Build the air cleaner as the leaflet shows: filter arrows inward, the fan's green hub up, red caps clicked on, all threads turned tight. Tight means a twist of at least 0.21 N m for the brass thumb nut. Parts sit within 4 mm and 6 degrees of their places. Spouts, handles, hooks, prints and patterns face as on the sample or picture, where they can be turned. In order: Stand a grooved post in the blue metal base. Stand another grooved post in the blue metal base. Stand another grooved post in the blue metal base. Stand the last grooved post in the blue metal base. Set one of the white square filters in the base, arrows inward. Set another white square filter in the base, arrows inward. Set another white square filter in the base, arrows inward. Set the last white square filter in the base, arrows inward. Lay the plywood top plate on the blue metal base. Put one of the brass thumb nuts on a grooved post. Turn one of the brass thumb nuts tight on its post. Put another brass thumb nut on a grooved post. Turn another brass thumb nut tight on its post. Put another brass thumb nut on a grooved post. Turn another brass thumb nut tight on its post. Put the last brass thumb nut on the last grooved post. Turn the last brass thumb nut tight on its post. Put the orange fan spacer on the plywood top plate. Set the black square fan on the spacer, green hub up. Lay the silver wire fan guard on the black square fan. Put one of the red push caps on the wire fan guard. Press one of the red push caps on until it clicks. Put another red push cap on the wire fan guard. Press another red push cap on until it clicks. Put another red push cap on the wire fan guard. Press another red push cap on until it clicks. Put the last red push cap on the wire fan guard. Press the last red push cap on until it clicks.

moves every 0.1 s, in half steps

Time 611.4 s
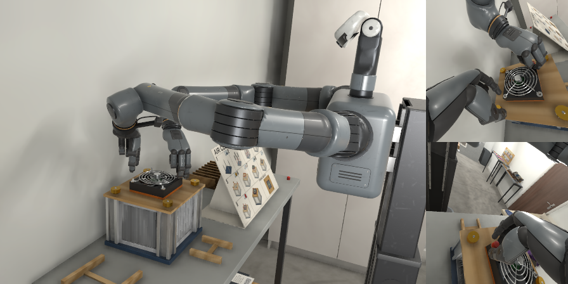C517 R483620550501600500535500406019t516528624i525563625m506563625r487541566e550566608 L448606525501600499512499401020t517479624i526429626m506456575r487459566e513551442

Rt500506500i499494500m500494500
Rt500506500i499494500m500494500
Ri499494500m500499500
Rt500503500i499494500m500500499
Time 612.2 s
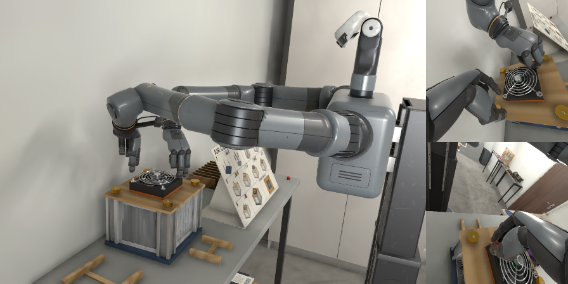C517 R483620550501600500535500406005t517535623i524556624m506558625r487541564e550566608 L448606525501600499512499401020t517479624i526429626m506456575r487459566e513551442

Rr500500497
Rr500500497
Rm500491496
Rt501515495r500500497
hold
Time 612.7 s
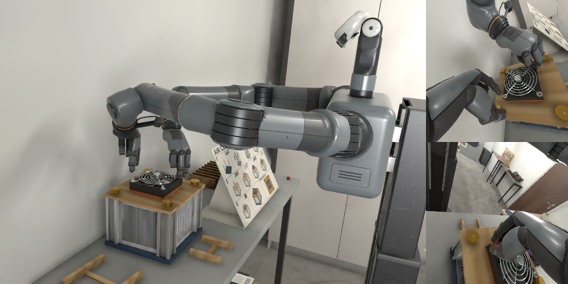C517 R483620550501600500535500406005t517535623i524556624m506558625r487541561e550566608 L448606525501600499512499401020t517479624i526429626m506456575r487459566e513551442

Ri499493497r500501497
R500498500i499492497m500490496
R500496500t502516495r500501498
R500494500r500501498
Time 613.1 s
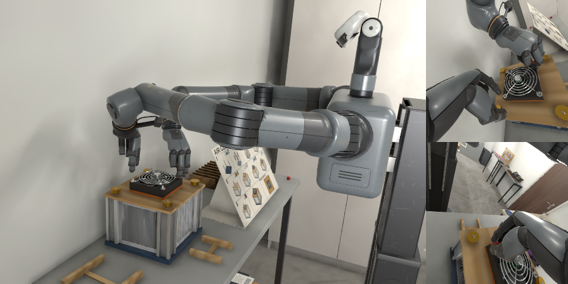C517 R483620550501600500535500406005t517535623i524555624m506558625r487542558e550566608 L448606525501600499512499401020t517479624i526429626m506456575r487459566e513551442

R500492500t502517494
Rt502519493i499491497m500489495r500501499
R500492500
hold
Ri499490496
Rt501517494i499491496m500489495
Rt500508498i500496499m500495498
Rt500499500i500501500m500501500
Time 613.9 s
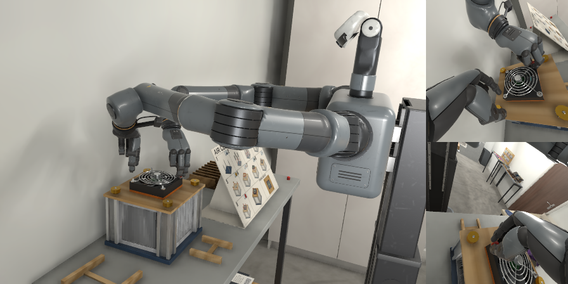C517 R482619550501600500535500406006t517535624i524556625m506558626r486543556e550566608 L448606525501600499512499401020t517479624i526429626m506456575r487459566e513551442

Ri500501500
Rt500499500i500502500m500502500
Rt500498500i500502500m500502500
Rt500496500i500504500m500504500
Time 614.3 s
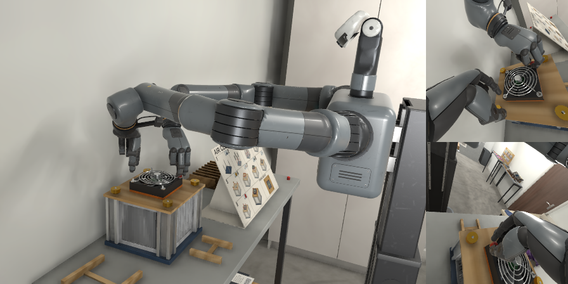C517 R482618550500600500535500406011t516533624i525559625m506561626r486543556e550565608 L448606525501600499512499401020t517479624i526429626m506456575r487459566e513551442

Rt500491500i501510500m500508499r500498504
Rt500494500r500499505
Rt500496500r500499505
Rr500499506
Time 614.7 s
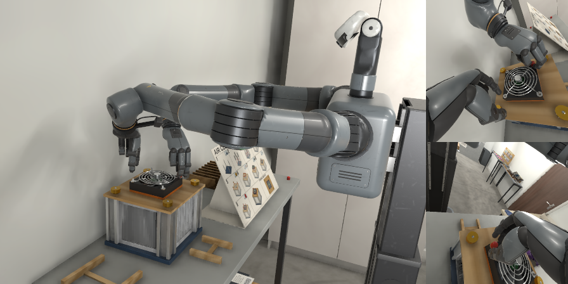C517 R482619550501600500535500406025t516526624i525568625m506568625r487541561e550565608 L448606525501600499512499401020t517479624i526429626m506456575r487459566e513551442

Rr500499505
Rr500499504
Rr500500502
hold
Rr500500501
hold
Rt500499500
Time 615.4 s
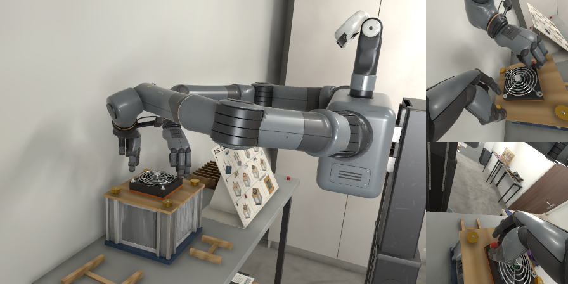C517 R482619550501600500535500406026t516526624i525568625m506568625r487540567e550565608 L448606525501600499512499401020t517479624i526429626m506456575r487459566e513551442

R501484502i500501500e502484504
R501464502
R508462525500508500500
R519472558500520500500
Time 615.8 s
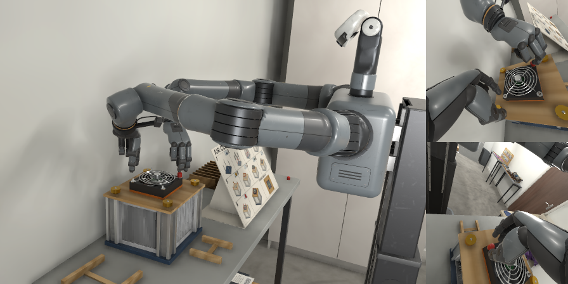C517 R483613552501600500533500406027t516525624i526569625m506569625r487540567e551562611 L448606525501600500512499401020t517479624i526429626m506456575r487459566e513550442

R525484586500530500500
R528494602500536500500e562490588
R531500607500536500500e573486583
R532500604500536500500
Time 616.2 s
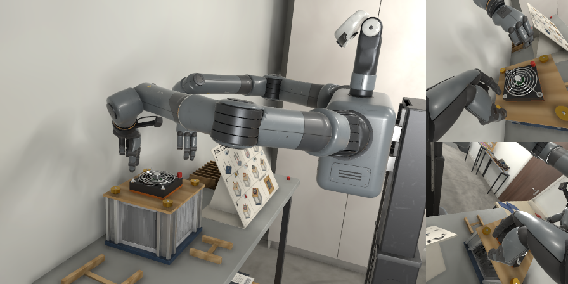C517 R489611572500600500508500400027t516525624i526569625m506569625r487540567e564560629 L448606525501600499512499401020t517479624i526429626m506456575r487459566e513551442

R530500601499536498500
R528498602499536498500
R529500603500536500500e575486546
R530500605500538500500e579482540
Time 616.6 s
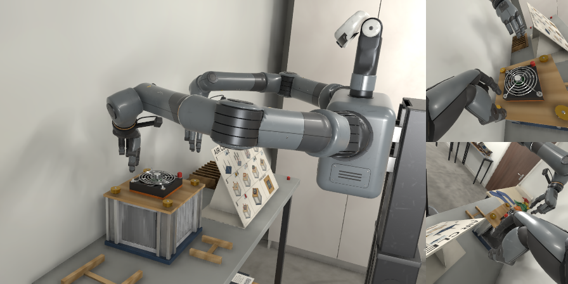C517 R495611595500600500481500402027t516525624i526569625m506569625r487540567e581558642 L448606525501600500512499401020t517479624i526429626m506456575r487459566e513551442

R530500605500538500500e575484533
R531500603500536500500e567486526
R530500601501536497500e567488519
R530500601501536497500e564486514
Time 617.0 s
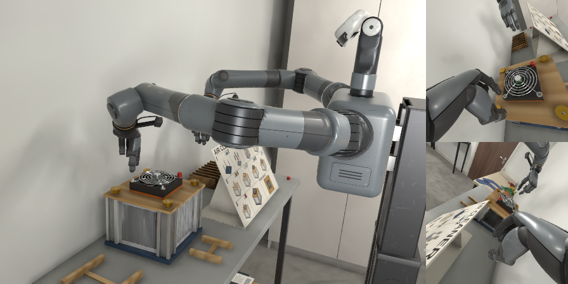C517 R501611615500600500457500410027t516525624i526569625m506569625r487540567e597555648 L448606525501600499512499401020t517479624i526429626m506456575r487459566e513550442

R535500603500536500500
R543500599500536500500
R550500596500536500500
R556500591500538500500
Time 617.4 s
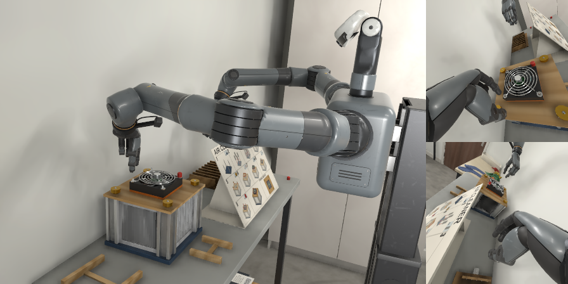C517 R509611637501600499434500425027t516525624i526569625m506569625r487540567e612552650 L448606525501600499512499401020t517479624i526429626m506456575r487459566e513550442

R562498588502538499500
R564498585502536499500
R566500584500536500500
R566500584500536500500
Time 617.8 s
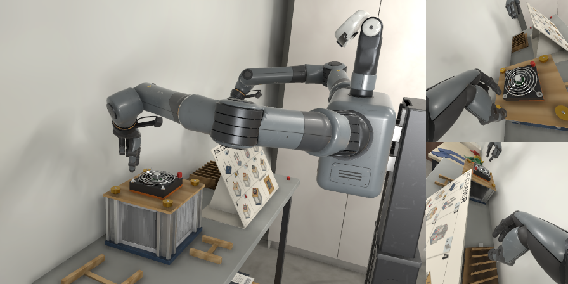C517 R525611658501600499413500450027t516525624i526569625m506569625r487540567e627547648 L448606525501600500512499401020t517479624i526429626m506456575r487459566e513550442

R567500585500536500500
R567500585500536500500
R566500584500536500500
R566500584502536499500
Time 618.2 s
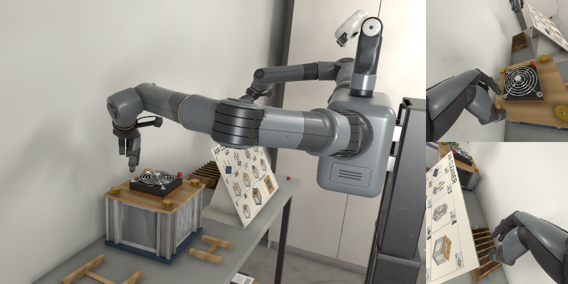C517 R539611677500600499403500475027t516525624i526569625m506569625r487540567e637542644 L448606525501600499512499401020t517479624i526429626m506456575r487459566e513550442

R567500585502538499500
R568502583500536500500
R565512582500536500500
R562528579500534500500
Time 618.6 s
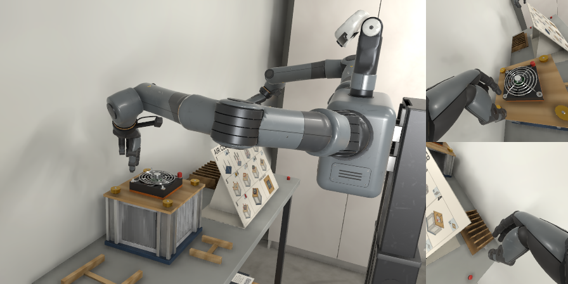C517 R553613695500600499400500503027t516525624i526569625m506569625r487540567e642540642 L448606525501600500512499401020t517479624i526429626m506456575r487459566e513550442

R551554565499528498500
R534582544501520497500
R517600523502510499500
R506606508
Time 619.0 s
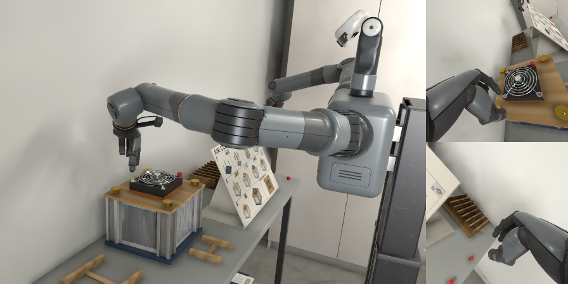C517 R562629705501600499402501519027t516525624i526569625m506569625r487540567e639544644 L448606525501600499512499401020t517479624i526429626m506456575r487459566e513550442

R501608502
R500606500e465542519
R501602497e462542518
R497594499
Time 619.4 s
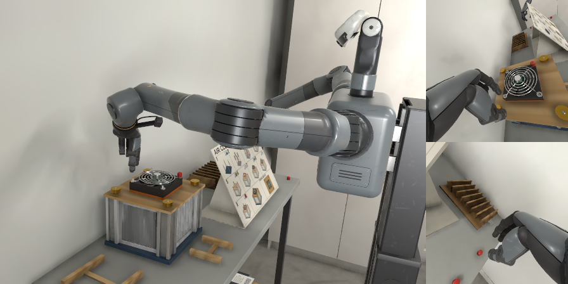C517 R562649706501600499402501519027t516525624i526569625m506569625r487540567e631553648 L448606525501600499512499401020t517479624i526429626m506456575r487459566e513550442

R500578500
R502554499
R502528499
R501510497
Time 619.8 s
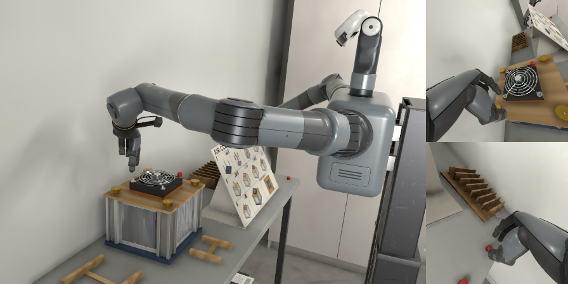C517 R562665706501600499402501519027t516525624i526569625m506569625r487540567e627561650 L448606525501600499512499401020t517479624i526429626m506456575r487459566e513550442

hold
hold
R500516500e504518500
R498532501e499532503
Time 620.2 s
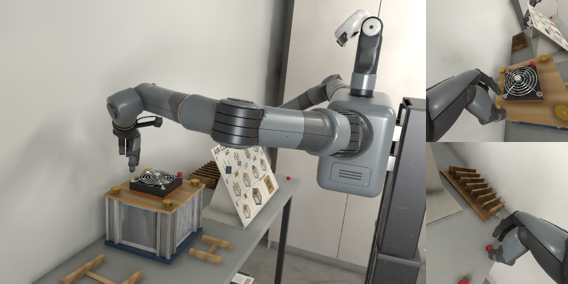C517 R562666705500600499402500519027t516525624i526569625m506569625r487540567e628562650 L448606525501600499512499401020t517479624i526429626m506456575r487459566e513550442

R500536500e496530502
R500528500e497526499
R502518499e504516498
hold
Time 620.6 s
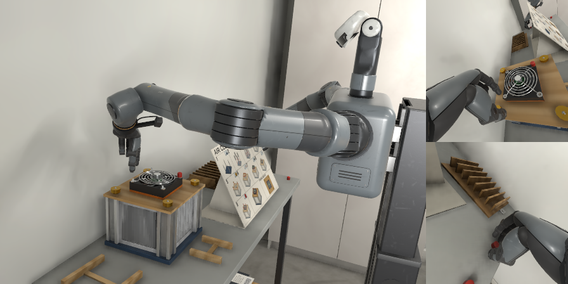C517 R562672705501600499402501519027t516525624i526569625m506569625r487540567e627568650 L448606525501600499512499401020t517479624i526429626m506456575r487459566e513551442

hold
hold
Rt501503500i500496500m500497500
Rt501506500i499493500m500495500
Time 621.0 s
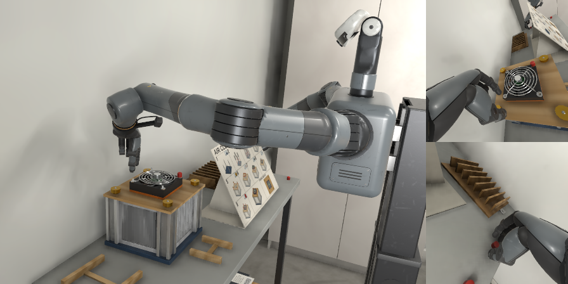C517 R562672705500600499402501519025t517526624i525568625m506567625r487540567e627568650 L448606525501600499512499401020t517479624i526429626m506456575r487459566e513550442

Rm500495500
Rt500505500i499493500m500494500
Rt500504500i499493500m500494500
Rt500504500i499493500m500494500
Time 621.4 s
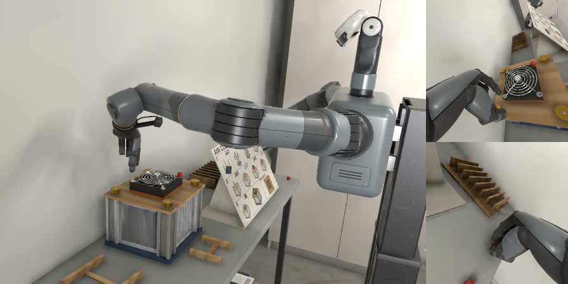C517 R562672705500600499402501519012t517532624i525560625m506561625r487540567e627568650 L448606525501600499512499401020t517479624i526429626m506456575r487459566e513550442

Rt500505500i499493499m500494500
Rt500501499i500497499m500499499
Rt500508497i500496498m500497498r500500499
Rt501516494i499493497m500494496r500500497
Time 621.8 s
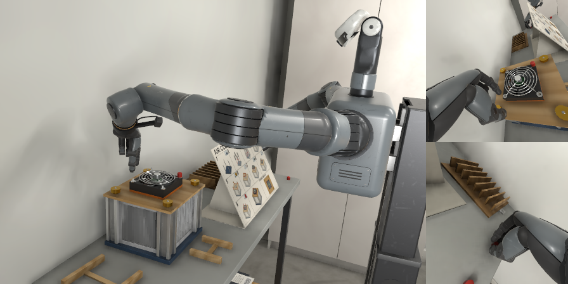C517 R562672705500600499402501519007t517533623i524555625m506558625r487540566e627568650 L448606525501600499512499401020t517479624i526429626m506456575r487459566e513550442

Rt502517494m500492496
Rt501512496i500494498m500494497r500500497
Rm500493497r500500497
Rr500500497
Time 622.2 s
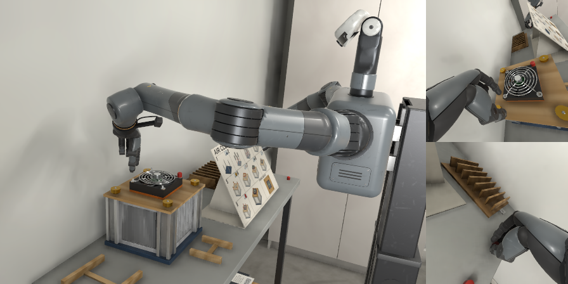C517 R562672705500600499402501519005t517535623i524555624m506558624r487540562e627568650 L448606525501600499512499401020t517479624i526429626m506456575r487459566e513550442

Rr500500497
R500496500
R500480500r500500497
R500458500
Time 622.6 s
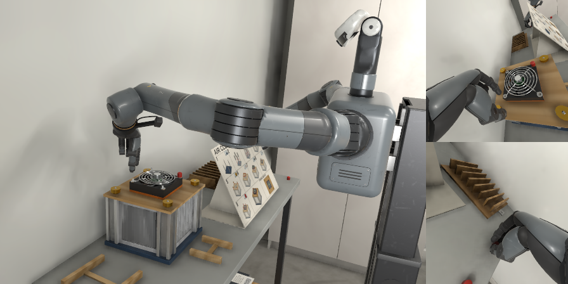C517 R562669706500600499402501519005t517535623i524555624m506558624r487540559e628567650 L448606525501600499512499401020t517479624i526429626m506456575r487459566e513550442

R501434497500498500500
R501414497500496500500r500501498
R499400498500496500500t501512497
R496396497498494501500t501511497
